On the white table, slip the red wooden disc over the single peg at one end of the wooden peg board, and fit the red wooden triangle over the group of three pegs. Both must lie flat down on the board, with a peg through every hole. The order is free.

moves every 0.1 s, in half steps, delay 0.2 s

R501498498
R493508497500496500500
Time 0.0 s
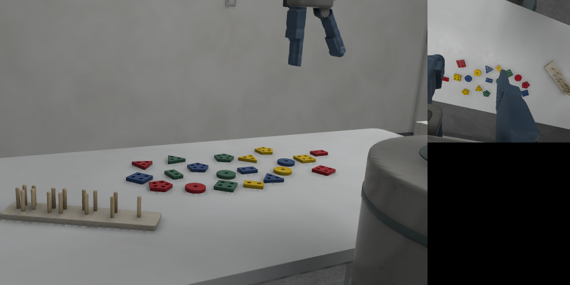C515 R536527499500600501411500455090e568404430

R477526496503492499494
R466542498510484498500
R461548500518478499494
R461546500525474503500
R461546500528472506493
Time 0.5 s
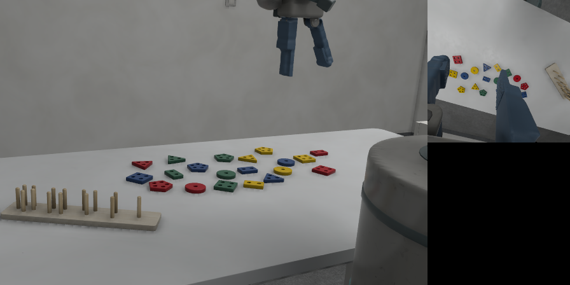C515 R531533499501600505415503448080e565405432

R458548501527470508500
R455550502525470512494
R452552500523472517500
R450556499521476521493
R445560501520478524500
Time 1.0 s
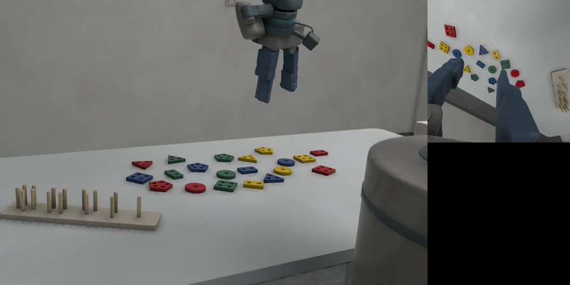C515 R521545500492597524428512431065e559408434

R441562500518480528496
R442564498515480531500
R443560496512478532500
R446558498511478534500
R448556498508480535500
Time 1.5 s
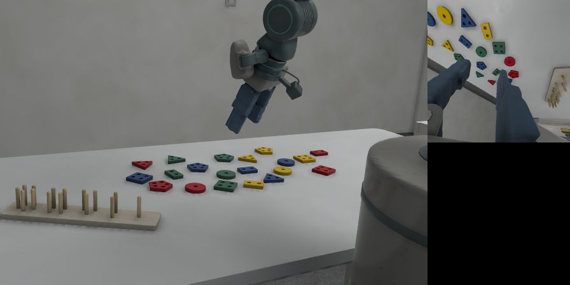C515 R505562500464586536442509419054e550416446

R451554497505484537500
R452552498504484539500
R456550500503486537500
R459550503503488532500
R466544502501492522500
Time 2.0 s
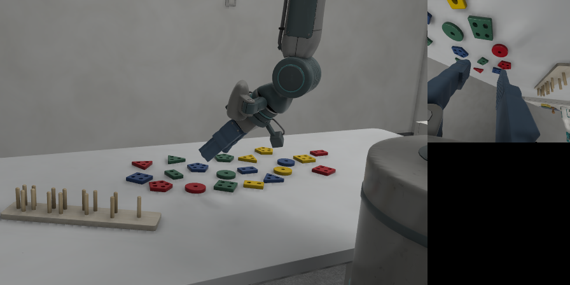C515 R492576499435569532455499411054e543436464

R477534503501494512500
R488518503500498504500
R496506500
hold
hold
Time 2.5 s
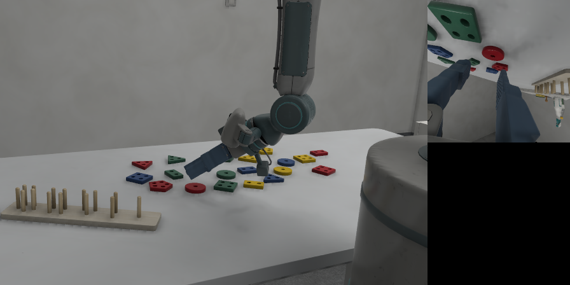C515 R485586500424559528461494408054e539452475

hold
hold
hold
R503494499
hold
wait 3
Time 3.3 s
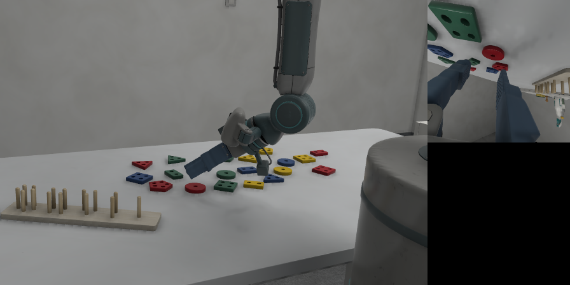C515 R485585500424559528461494408054e539452474

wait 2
R494512499
R486526498502500501500
R486532498
R493528497
R499520497
R501512498500500500484
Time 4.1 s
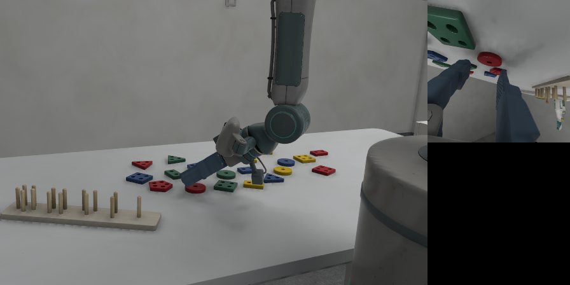C515 R483590500424559529461494408054e536457476

R502504501
hold
hold
R503498499
hold
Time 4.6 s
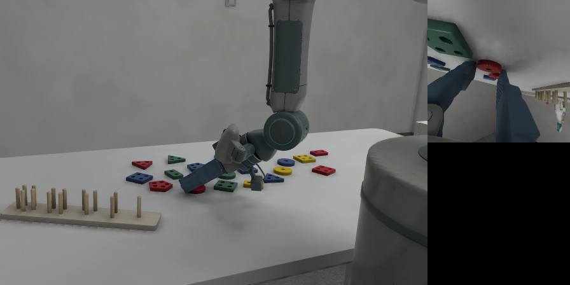C515 R483593500424559529461494408044e535460477

hold
R501498498500500500490
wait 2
R501476498500498500500
R499452493500496500500
R494432480500486500500
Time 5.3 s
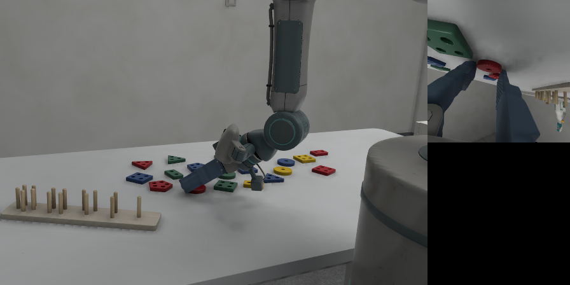C515 R483593500424559529461494408044e535460477

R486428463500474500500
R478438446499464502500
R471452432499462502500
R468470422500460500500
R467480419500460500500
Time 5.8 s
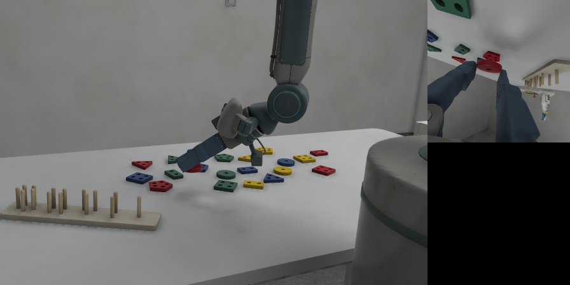C515 R480579493421559516476494403044e539447471

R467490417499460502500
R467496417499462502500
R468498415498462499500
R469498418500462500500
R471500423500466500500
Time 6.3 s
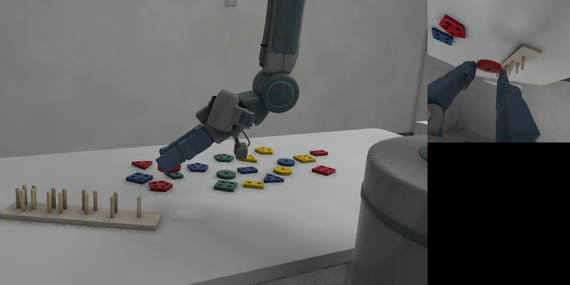C515 R471575473420559489509494401044e534443466

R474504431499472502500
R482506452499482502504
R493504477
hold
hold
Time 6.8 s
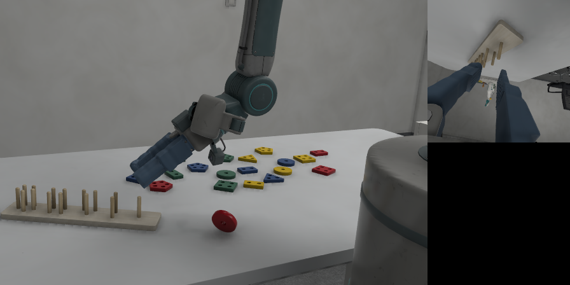C515 R464576455426559468535494407034e527445461

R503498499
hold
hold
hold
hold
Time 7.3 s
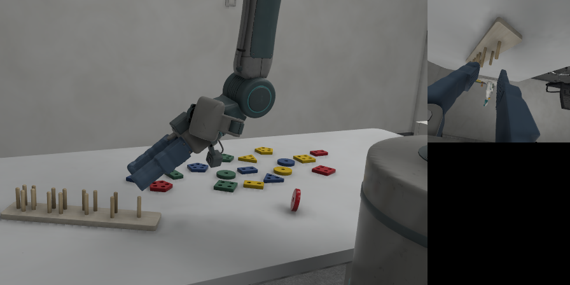C515 R464576454426559468536494407038e526445461

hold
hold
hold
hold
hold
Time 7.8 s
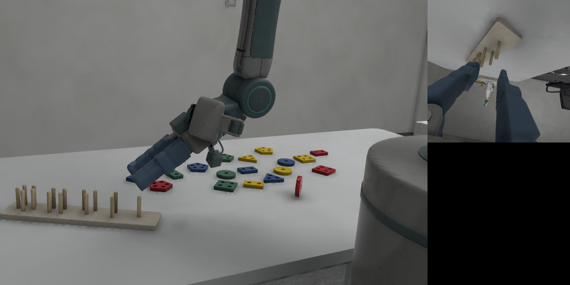C515 R464576454426559468536494407038e526445461

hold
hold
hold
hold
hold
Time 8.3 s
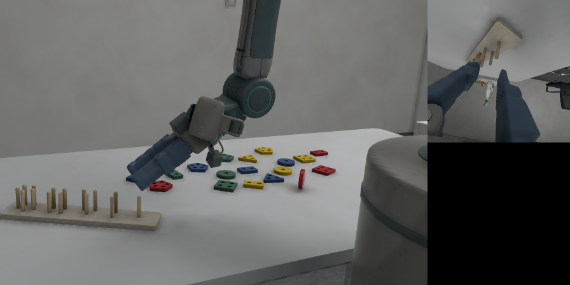C515 R464576454426559468536494407038e526445461

hold
hold
hold
hold
hold
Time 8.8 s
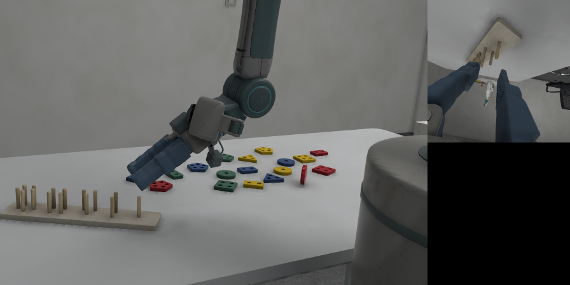C515 R464576454426559468536494407038e526445461

hold
hold
hold
hold
hold
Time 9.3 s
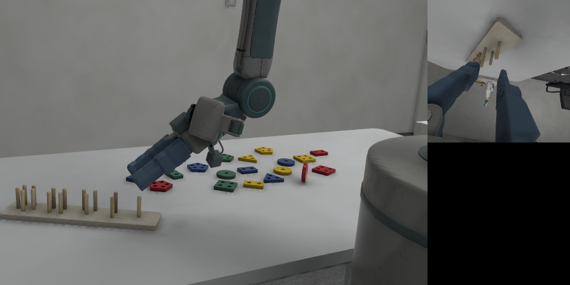C515 R464576454426559468536494407038e526445461

hold
hold
hold
R519496515503506497500
R537494534506510492500
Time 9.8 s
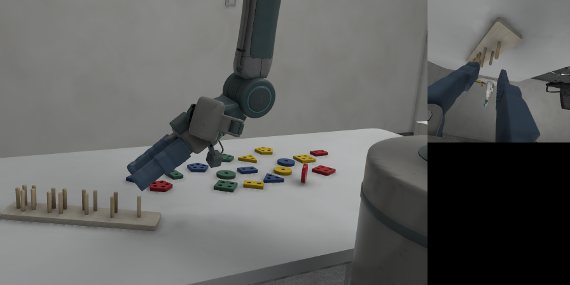C515 R464576454426559468536494407038e526445461

R549494546513514486500
R553496548521514479503
R552498545525514474500
R550498545527512470505
R548498544527510470500
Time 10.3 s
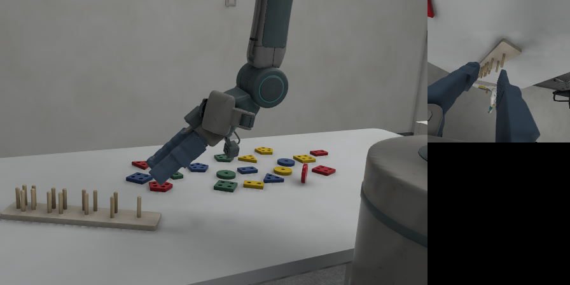C515 R472576463429567480527499404039e532439460

R548496544526508468500
R552498545524510467500
R554496546522510466504
R555496547520510465500
R555494547519510463500
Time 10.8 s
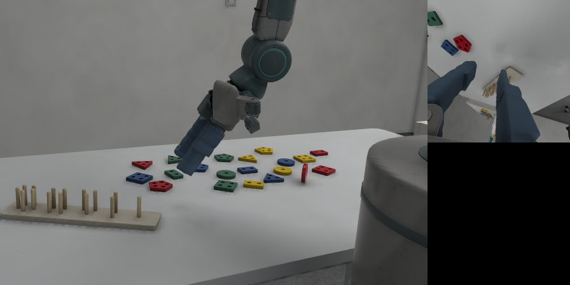C515 R483576474446584500521513403044e536429453

R557494548517510462500
R556496550515510463505
R558496551513510462500
R559494549511512461500
R558492546507514461500
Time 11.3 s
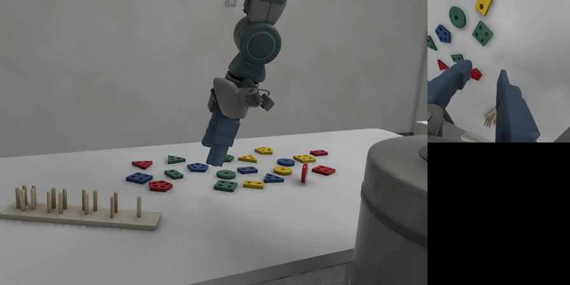C515 R497575486474595518518522404052e537425449

R559494544504516462503
R561496545501518463500
R561494545499520464500
R560494543493524466500
R557496539491526467500
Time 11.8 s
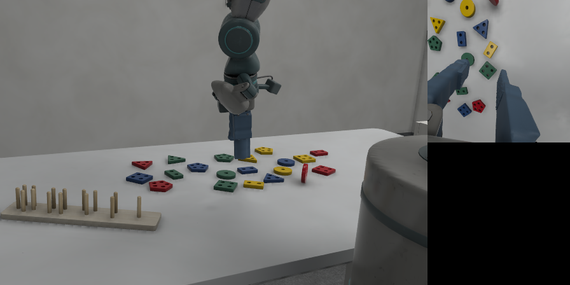C515 R513575499512596524513523403056e536428451

R557498539489526471500
R556498536486526474500
R555498534484528477500
R553498533480528480500
R553500533479528484500
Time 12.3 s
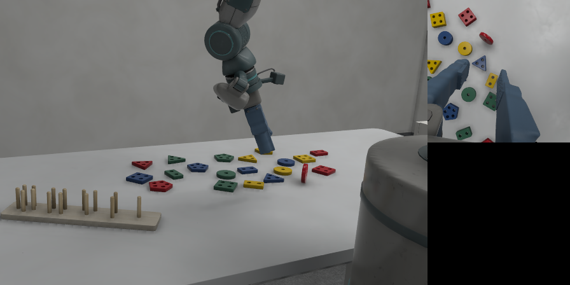C515 R528574510541591509496512401056e535437461

R554504531478528486500
R555512529481528489500
R555516525484526493500
R544518515489518495500
R528518506495508498500
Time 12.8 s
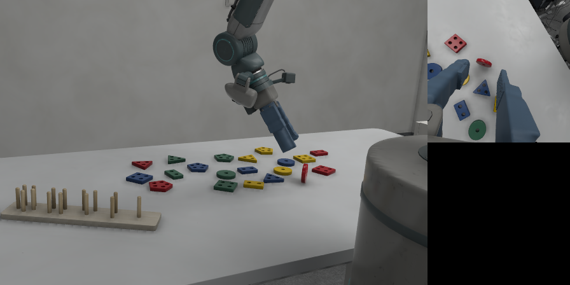C515 R541576519551584481471496404056e540451475

R512510499
R505502498
hold
hold
hold
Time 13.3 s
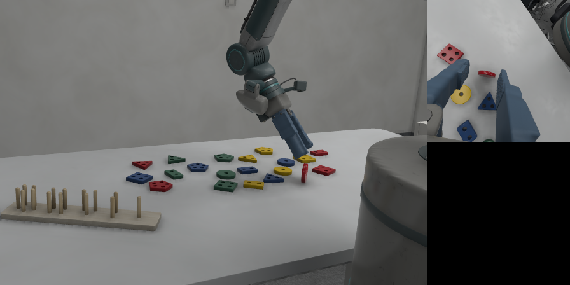C515 R548580521551581472463491407056e544458480

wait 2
R497514497
R496532494500498500500
R494544493
R496542494
R500540496
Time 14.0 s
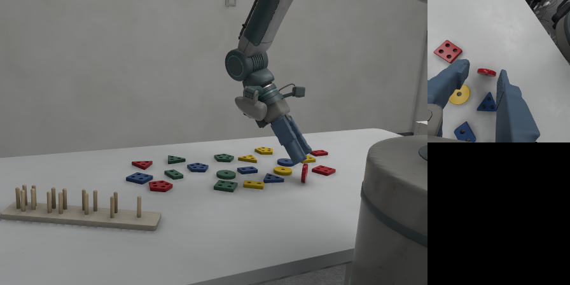C515 R547584520552581472464491407056e543460481

R501536498
R500526500
R501516498502498501482
R503506499
R502500501
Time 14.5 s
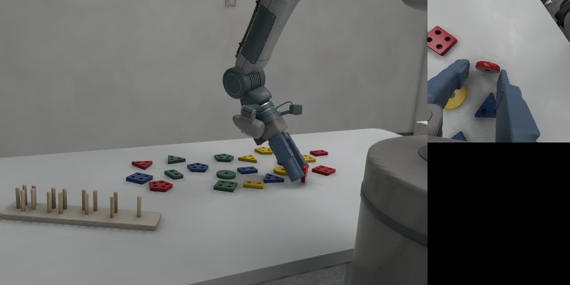C515 R547594520552581472464491407056e541467483

hold
hold
hold
R501496498500500500490
hold
hold
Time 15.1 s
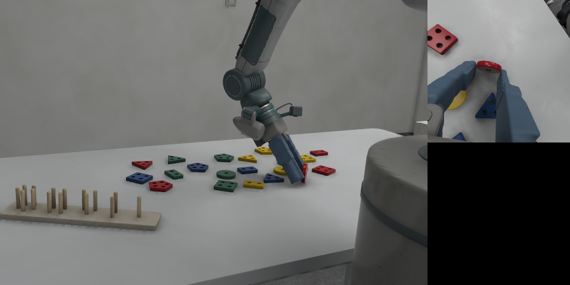C515 R547594520552581473465492407044e541468483

hold
R499474497502500501500
R494450493505498502500
R481432485513488506500
R467434472518478508500
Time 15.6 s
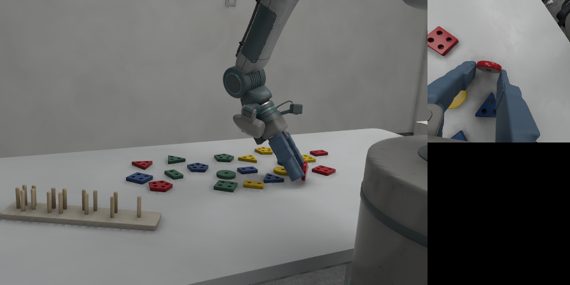C515 R547591520551582474465492407044e541467483

R454448466521472512500
R452466465522472514500
R450480464520472518500
R448486461517472521500
R447490458515474524500
